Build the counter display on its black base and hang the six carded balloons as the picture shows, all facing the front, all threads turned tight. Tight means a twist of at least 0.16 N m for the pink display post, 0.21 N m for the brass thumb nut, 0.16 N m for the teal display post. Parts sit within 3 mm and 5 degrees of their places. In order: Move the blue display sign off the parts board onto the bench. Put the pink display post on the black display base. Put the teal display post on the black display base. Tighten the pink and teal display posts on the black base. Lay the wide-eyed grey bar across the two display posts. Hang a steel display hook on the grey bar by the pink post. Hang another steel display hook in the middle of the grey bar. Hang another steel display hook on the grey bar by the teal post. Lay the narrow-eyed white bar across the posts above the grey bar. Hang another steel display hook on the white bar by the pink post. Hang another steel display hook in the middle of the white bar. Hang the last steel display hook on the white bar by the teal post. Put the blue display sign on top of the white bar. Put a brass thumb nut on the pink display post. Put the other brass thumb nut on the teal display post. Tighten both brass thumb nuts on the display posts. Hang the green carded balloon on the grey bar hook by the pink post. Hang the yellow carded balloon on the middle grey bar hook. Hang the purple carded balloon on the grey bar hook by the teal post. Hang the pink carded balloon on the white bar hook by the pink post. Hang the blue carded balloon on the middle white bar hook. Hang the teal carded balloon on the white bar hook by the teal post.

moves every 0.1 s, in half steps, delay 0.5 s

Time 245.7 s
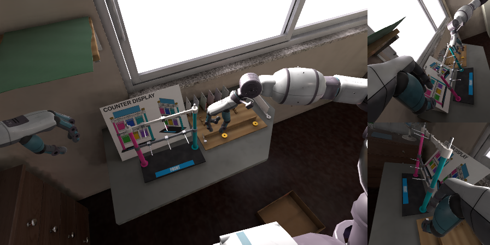C550 R528678384497596472401502516012t522535653i523581654m508554593e667619371 L405613326510598517447520418025t521465653i530420655m506420655e409597194

R489516502499494498500
hold
hold
R500500500
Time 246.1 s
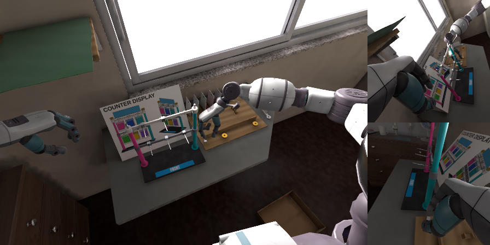C550 R520697389504592462400502493012t522535653i523581654m508554593e648634373 L405613326510598517447520418025t521465653i530420655m506420655e409597194

hold
R500502500
R498512501500496500500
R497526502498492501500
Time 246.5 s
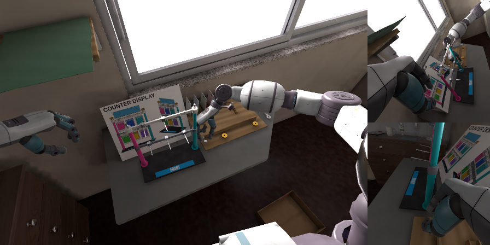C550 R517701390508591460401503487012t522535653i523581654m508554593e641637374 L405613326510598517447520418025t521465653i530420655m506420655e409598194

R496530501498492501500
R497526499
R500520500
R502520499
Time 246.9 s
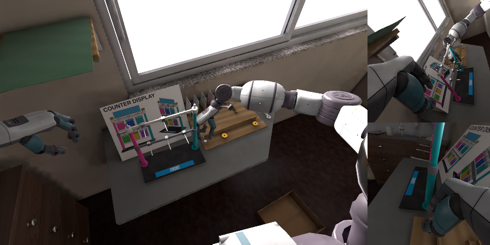C550 R517701390508591460401503487012t522535653i523581654m508554593e641637374 L405613326510598517447520418025t521465653i530420655m506420655e409598194

R500512500
hold
hold
Rt500501500
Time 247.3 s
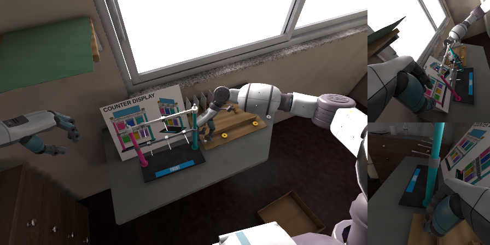C550 R516707390509591460401502483012t522535653i523581654m508554593e638641373 L405613326510598517447520418025t521465653i530420655m506420655e409598194

Rt499504500i500497500
hold
Rt499505500
Rt499505500i500497501
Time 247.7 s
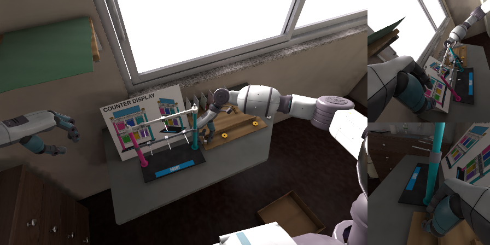C550 R516709390509591460401502483013t522535653i523581654m508554593e638641372 L405613326510598517447520418025t521465653i530420655m506420655e409598194

Rt499505500i500497501
Rt499505500i500496500
Rt500506500i501493500
Rt499506500i500498500
Rt499506499
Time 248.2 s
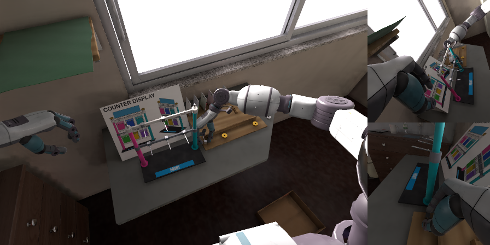C550 R516709390509591460401502483008t522538653i524579654m508554593e638641373 L405613326510598517447520418025t521465653i530420655m506420655e409598194

Rt500504498i501495498
Rt500507497i502490497m501500496
R500502500
R500494500t500505499i501492498m500500496
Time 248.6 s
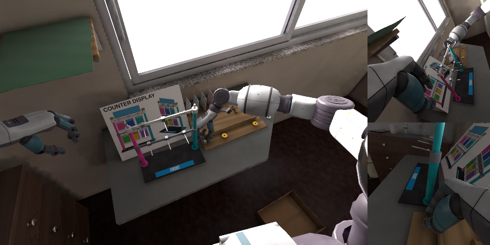C550 R516708390509591460401502483001t522543654i524575656m508554593e638641373 L405613326510598517447520418025t521465653i530420655m506420655e409598194

R500486500i500494499m500500496
R500480500t501504499i500496499m500500496e503484505
R500480500
hold
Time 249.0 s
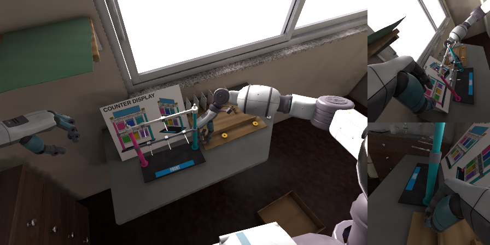C550 R516709390509591460401502483000t522544653i524574655m509554591e638641373 L405613326510598517447520418025t521465653i530420655m506420655e409598194

hold
R500500500
hold
R500498500500502500500
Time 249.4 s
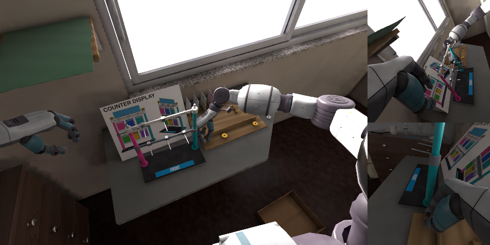C550 R516706390509591460401502483000t521544653i524573655m509554586e638639373 L405613326510598517447520418025t521465653i530420655m506420655e409598194

R497486507500508500500
R497470517500516500500
R496454527500526500500
R497448528500534500500
R500450529500538500500e541462504
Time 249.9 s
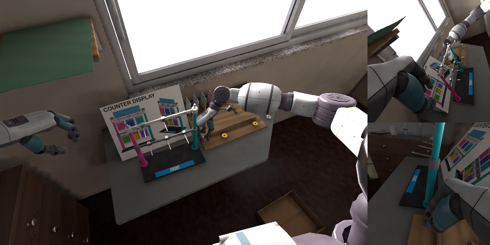C550 R516705390509591460401502483000t521544653i524574655m509554585e639639373 L405613326510598517447520418025t521465653i530420655m506420655e409598194

R503460529503540501500
R506470527503540501500t501505499i501495499
R508480523500540500500t501506498i501494498m500501499
R510486522500540500500t501507498i501493498m500501498
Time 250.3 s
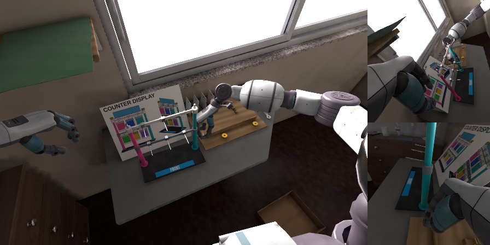C550 R515698394504591459400502497000t521544653i524574655m509554585e643635374 L405613326510598517447520418025t521465653i530420655m506420655e409598194

R512488521501540502500m500501497e539470498
R513494520501538502500m500500497e537468497
R515496519500538500500t502507498m500500497e535470495
R514502517502540499500
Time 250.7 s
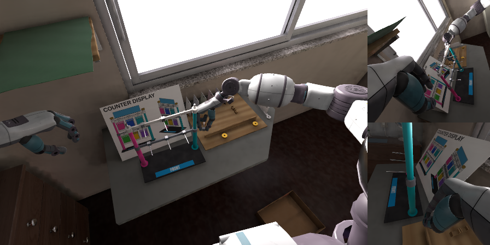C550 R516690399492591460403503525000t522544653i524574655m509554585e652628374 L405613326510598517447520418025t521465653i530420655m506420655e409597194

R517506518502540499500
R516508516502538499500
R517510515500538500500
R517510515501540502500
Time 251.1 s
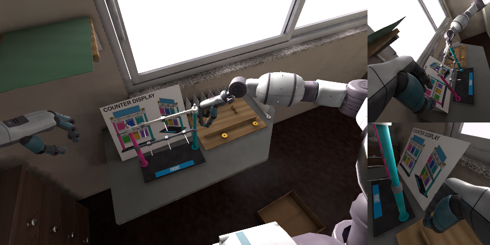C550 R518688404481591464414503551000t522544653i524573655m509555582e659622373 L405613326510598517447520418025t521465653i530420655m506420655e409598194

R517512515503540501500
R517514510502540499500e513518491
R518516512502540499500
R517520510502540499500
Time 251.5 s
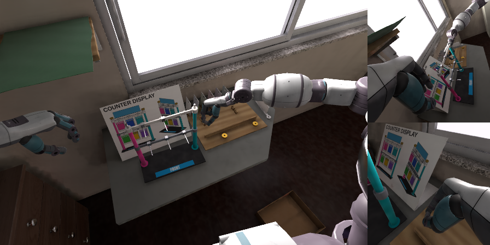C550 R520690408473591470431503572000t522544653i524573655m509555580e664620372 L405613326510598517447520418025t521465653i530420655m506420655e409598194

R517522510502540499500
R515520512502540499500
R516522509500538500500e491530494
R514524507499538498500
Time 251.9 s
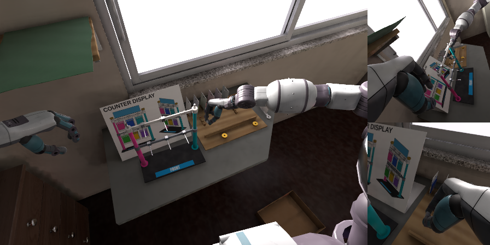C550 R524692411465591479454502589000t522544653i524573655m509555580e667624370 L405613326510598517447520418025t521465653i530420655m506420655e409597194

R516522509501540497500
R513524508501540497500
R512522507502540499500
R509520506502540499500e469528501
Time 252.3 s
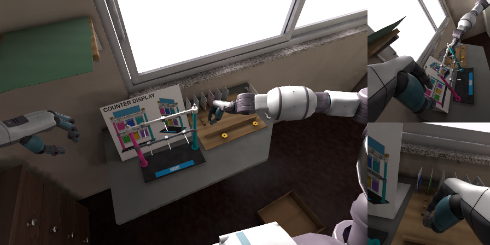C550 R527696414460591490480502598000t522544653i524573655m509555580e667632368 L405613326510598517447520418025t521465653i530420655m506420655e409597194

R508520504502540499500e465524505
R505518504501538497500e460522505
R501520502501534497500e459526504
R499516503501524497500
